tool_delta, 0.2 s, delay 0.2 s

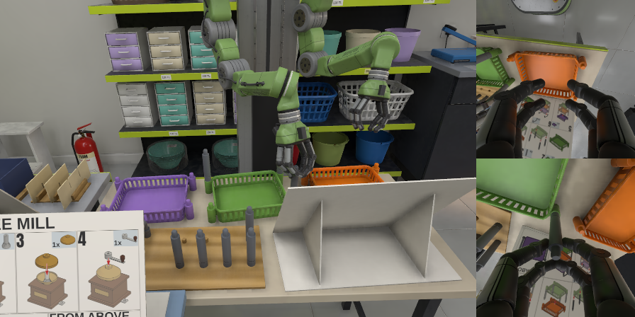R 160 472 730, 17 94 -31, 87 0 48, 15, tips 18 -15 145, 18 16 146, -18 5 141, -18 -5 141. L 412 419 925, -17 94 -30, 98 19 5, 34, tips 18 25 147, 18 -25 147, -18 -25 147, -18 25 147. Base. Camera 613, -1 50 87, 100 3 0

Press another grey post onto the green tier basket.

R507500514500501500486t500529484i501459474m500473482r500527482 L500500500500500500501t500501500i500500500m500500500r500500500 B500500500
